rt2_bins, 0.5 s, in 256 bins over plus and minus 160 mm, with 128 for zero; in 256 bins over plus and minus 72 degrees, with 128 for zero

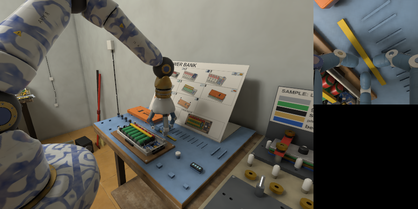R 493 99 877, 0 0 -100, 61 -80 0, 25, tips 0 -20 133, 18 11 133, -18 10 133. Base. Camera 197 -349 1184, 48 81 -33, 86 -51 -1

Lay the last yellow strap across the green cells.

0 128 128 118 128 128 128 226 128 132 128 124 125 128 132 126 128 128 128 128
